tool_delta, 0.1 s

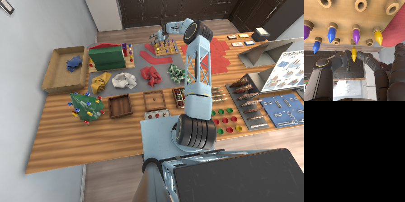R 89 806 1137, -19 80 56, -97 -6 -23, 9, tips 0 -19 175, 30 109 170, 0 14 178, -30 109 168. Base. Camera 1654, 0 90 43, 100 0 0

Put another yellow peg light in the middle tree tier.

R488513466508499511491t500508497i500497502m500487495r500492505
